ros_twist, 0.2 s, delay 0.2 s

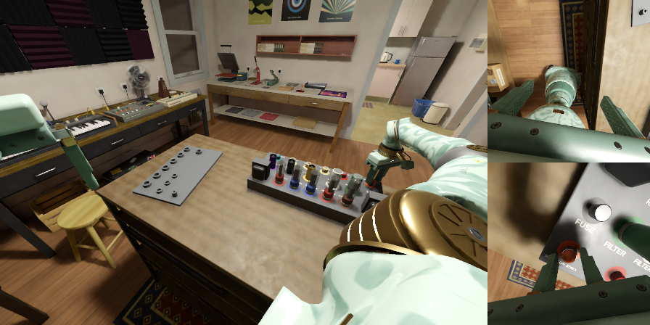R 102 -799 88, 0 -1 -100, 54 84 -1, 35. L 409 13 374, 0 0 -100, 0 -100 0, 110. Base. Head -47 35. Camera 110 -56 546, 56 -60 -57, -73 -68 0

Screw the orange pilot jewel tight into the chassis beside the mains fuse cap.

right_twist: {linear: {x: 0.001, y: 0.000, z: -0.001}, angular: {x: -0.01, y: -0.01, z: 2.04}}
right_gripper: {position: 0.035}
left_twist: {linear: {x: 0.000, y: 0.000, z: 0.000}, angular: {x: 0.00, y: 0.00, z: 0.00}}
left_gripper: {position: 0.110}
cmd_vel: {linear: {x: 0.000, y: 0.000}, angular: {z: 0.00}}
head: {pan: 0.00, tilt: 0.00}
